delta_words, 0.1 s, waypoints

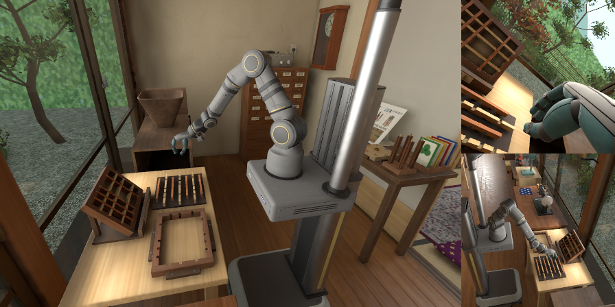R -233 467 928, -21 98 2, -97 -21 7, 14, tips 13 26 105, 18 53 106, 4 52 105. Base. Camera 649, 1 45 89, 100 -2 0

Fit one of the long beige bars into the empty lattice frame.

R right 41 down 66 near 19 tipaway 1 ccw 9 tipright 3 close 1t500500500i500500500m500500500 B501501500
